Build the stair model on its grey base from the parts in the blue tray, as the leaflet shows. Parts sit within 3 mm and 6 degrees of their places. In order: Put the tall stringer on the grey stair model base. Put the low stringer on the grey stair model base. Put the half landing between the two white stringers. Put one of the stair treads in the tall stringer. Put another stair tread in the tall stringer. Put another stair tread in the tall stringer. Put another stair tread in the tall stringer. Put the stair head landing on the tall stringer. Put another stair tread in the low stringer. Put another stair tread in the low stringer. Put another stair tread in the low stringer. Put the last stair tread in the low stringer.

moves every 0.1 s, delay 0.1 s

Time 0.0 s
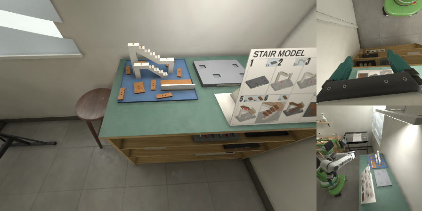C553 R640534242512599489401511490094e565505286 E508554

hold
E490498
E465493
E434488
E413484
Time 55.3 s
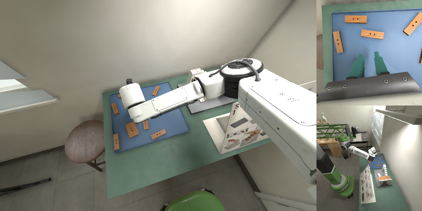C560 R464634327483592536590500544030e558560308 E483560

R453510488500498501500
R458508489
R469506492500499500500
R479504495
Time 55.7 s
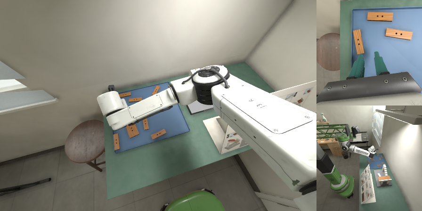C560 R443639322481592536589500546030e535564304 E483560

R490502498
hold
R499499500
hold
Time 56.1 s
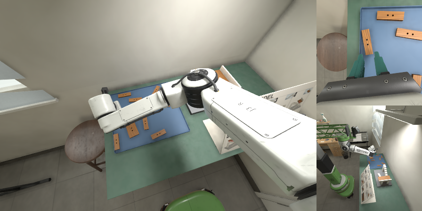C560 R439640321481591536589500547030e532564303 E483560

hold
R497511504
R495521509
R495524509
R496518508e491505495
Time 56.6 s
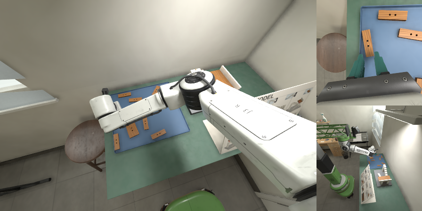C560 R437646323481592536589500546030e529567300 E483560

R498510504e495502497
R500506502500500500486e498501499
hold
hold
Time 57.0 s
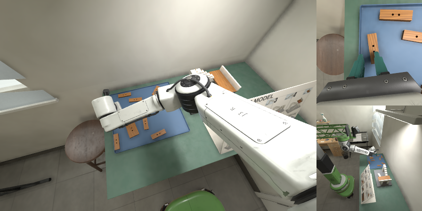C560 R436648325481591536589500546030e528567300 E483560

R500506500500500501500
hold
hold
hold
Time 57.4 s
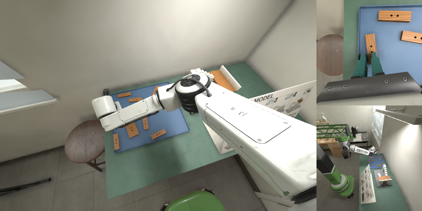C560 R436648325482591537589499546016e528567300 E483560

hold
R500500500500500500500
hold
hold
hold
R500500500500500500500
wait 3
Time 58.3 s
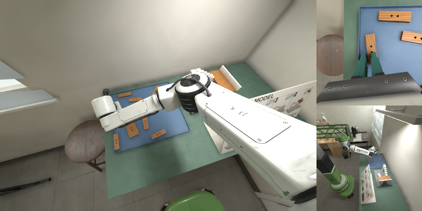C560 R436648325482591537589499546016e528566300 E483560

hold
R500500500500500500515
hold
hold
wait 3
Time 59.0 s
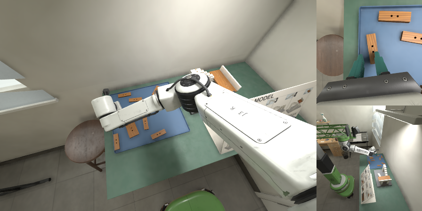C560 R436648325482591537589499546031e528566300 E483560

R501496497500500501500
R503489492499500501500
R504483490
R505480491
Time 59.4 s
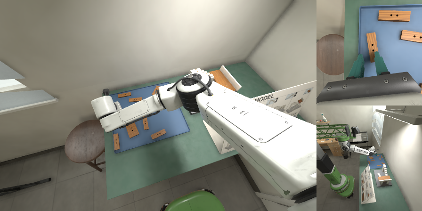C560 R437645323481591536589500546031e530565302 E483560

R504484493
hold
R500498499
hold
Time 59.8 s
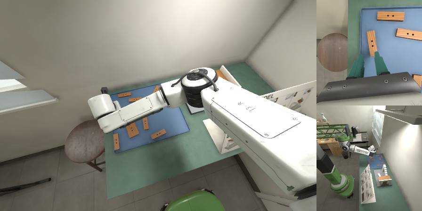C560 R438640321481591536589500546031e532564303 E483560

hold
R504500500500501500513
R508501500
R510501500500501501500
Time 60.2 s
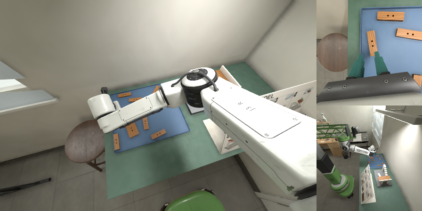C560 R439640321482591536589500546031e532564303 E483560

R508501500500501501500
R505500500
hold
hold
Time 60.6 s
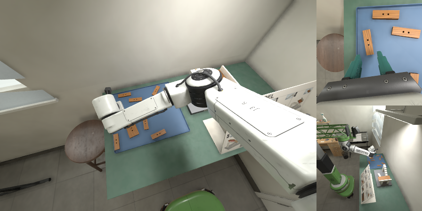C560 R442640321481591537590501545044e536565303 E483560

hold
R500500500
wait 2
R498511504
R496521509500501499500
R496524509
R496518508500500500500
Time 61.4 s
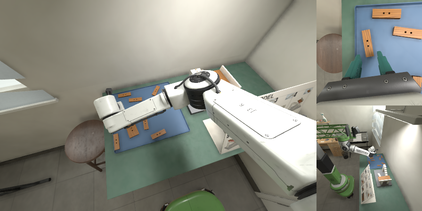C560 R441645323482591536590500544044e534566302 E483560

R498510504
hold
hold
R500500500500500500472
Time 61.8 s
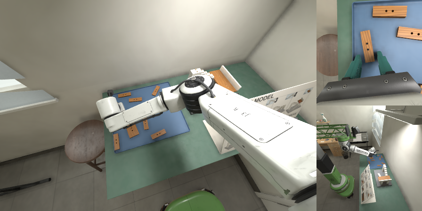C560 R440650325482591536590500544044e532568300 E483560

hold
hold
hold
hold
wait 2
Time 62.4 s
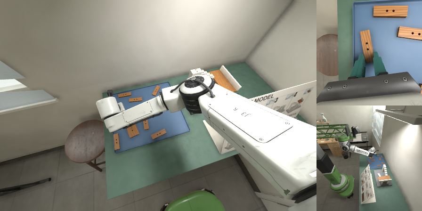C560 R440650325482591536590500544025e531568300 E483560

hold
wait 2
R501488500
R503475501
R511463504500501500500e516480514
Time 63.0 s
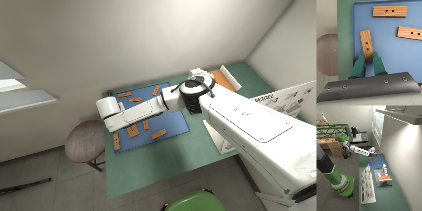C560 R440647325482591537590500544024e533566302 E483560

R521459505e525477517
R533460509500501500500
R542465511500502500500
R547471513
